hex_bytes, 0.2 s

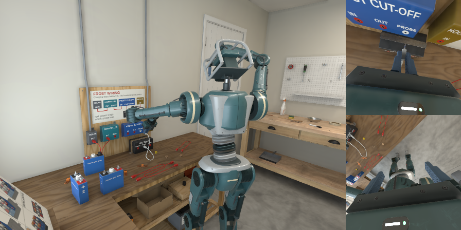R 324 16 1363, 0 100 0, 97 0 26, 110. L -208 475 1415, -39 81 43, 74 0 67, 11. Base. Camera 654, 1 22 97, 100 -3 0

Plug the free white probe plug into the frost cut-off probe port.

80080080080080080000084480084B8077FA7F0FFF800800800
